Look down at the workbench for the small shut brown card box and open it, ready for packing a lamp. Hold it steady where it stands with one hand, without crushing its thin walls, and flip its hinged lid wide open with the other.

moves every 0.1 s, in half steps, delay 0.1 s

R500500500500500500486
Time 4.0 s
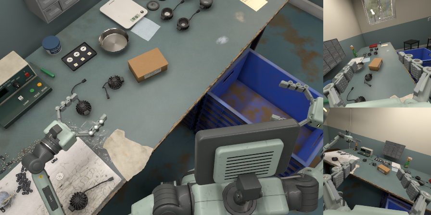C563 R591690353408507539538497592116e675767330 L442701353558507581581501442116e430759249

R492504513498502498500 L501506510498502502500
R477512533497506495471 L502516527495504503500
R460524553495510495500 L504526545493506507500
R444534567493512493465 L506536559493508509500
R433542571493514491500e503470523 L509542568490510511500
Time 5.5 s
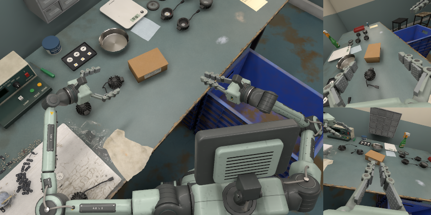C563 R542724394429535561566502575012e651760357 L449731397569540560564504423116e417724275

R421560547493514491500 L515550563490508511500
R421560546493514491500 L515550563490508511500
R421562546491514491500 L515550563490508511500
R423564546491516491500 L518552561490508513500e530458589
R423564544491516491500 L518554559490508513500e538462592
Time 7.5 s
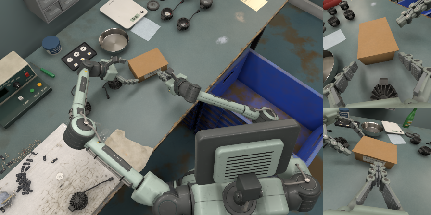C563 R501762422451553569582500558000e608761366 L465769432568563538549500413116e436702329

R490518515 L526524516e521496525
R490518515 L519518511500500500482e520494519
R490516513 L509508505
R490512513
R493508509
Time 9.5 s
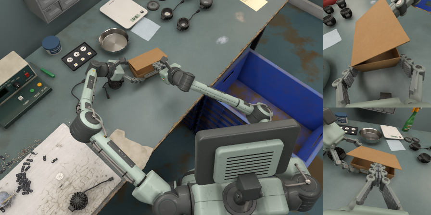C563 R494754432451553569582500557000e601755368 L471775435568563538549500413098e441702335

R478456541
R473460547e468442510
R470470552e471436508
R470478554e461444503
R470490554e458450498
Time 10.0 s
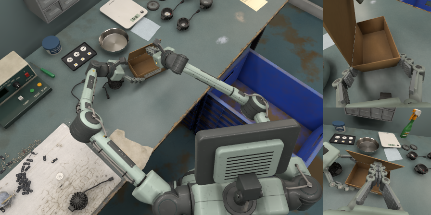C563 R487744445451554569582500557000e592740371 L471775435568563538549500413098e441702335

R470498554e455458492
R473506549e451470487
R476510541e454472485
R483512532e465476487
R489512523e471484490
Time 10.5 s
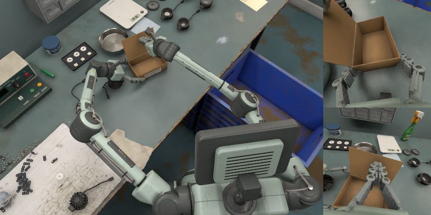C563 R480744457451554569582501558000e578729368 L471775435568563538549500413098e441702335

R492510515
R495508509
hold
hold
hold
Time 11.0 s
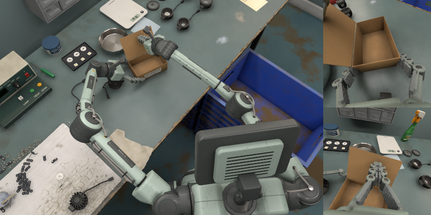C563 R478746461451553569582501558000e573727366 L471775435568563538549500413098e441702335

R500502502
hold
hold
R514488484 L500502500500500502517
R529476466500500500540
R545474454500500500540
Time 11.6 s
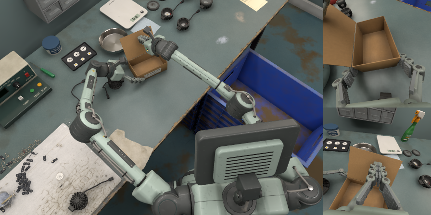C563 R479745459451553569582500557000e576727367 L471775435568563538549500413098e441702335

R554476449500500498540 L498500500
R562480448498500498540 L489488494
R564484448498500500540 L474472486
R565488451498500500540 L459458476
R567494455498500500540 L451446473
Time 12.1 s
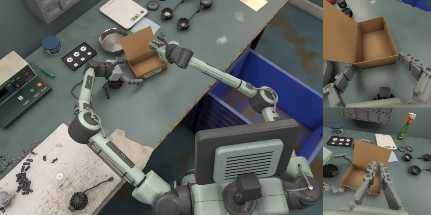C563 R492739447451553570582500557008e600731373 L470773434567564538549500413115e440701333

R562496458498500500540 L449438473
R558498464498500498540 L451438473
R546500472498498498540 L461446478
R533502480498498500540 L472458484
R518502490498500500532 L487476492
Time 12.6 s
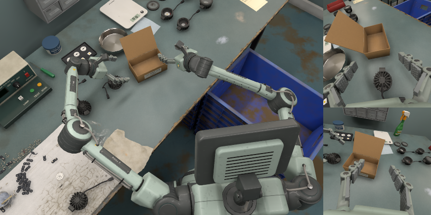C563 R510737435451553569582500558084e618734374 L455756426567564538549500413115e435695323

R506500497
hold
L500500502
hold
L500500500
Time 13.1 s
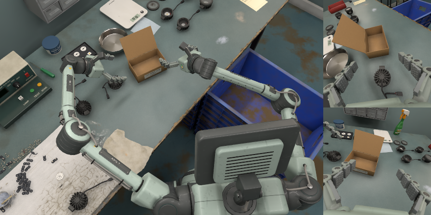C563 R513737433451554569582501558116e620734374 L454753425567564538549500413115e435694322

hold
hold
hold
hold
hold
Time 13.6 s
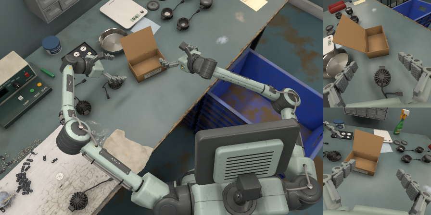C563 R513737433451554569582501558116e620734374 L454753425567564538549500413115e435694322

hold
hold
hold
hold
hold
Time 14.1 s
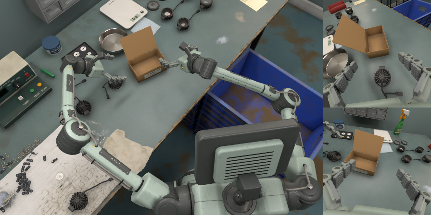C563 R512737433451554569582501558116e620734374 L454753425567564538549500413115e435694322

done
